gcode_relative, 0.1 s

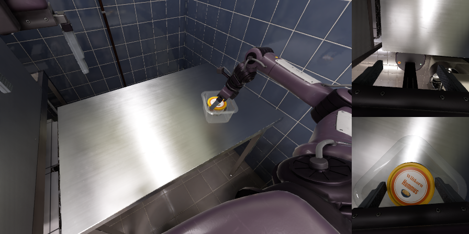R 528 -516 91, 34 15 -93, 41 -91 0, 98. L 440 41 461, 0 0 -100, 0 -100 0, 110. Camera 124 -43 602, 59 -33 -73, -49 -87 0

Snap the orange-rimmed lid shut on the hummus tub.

T1 G91 G1 X0.0 Y0.0 Z0.0 A0.1 B-0.1 C0.0 S110.0
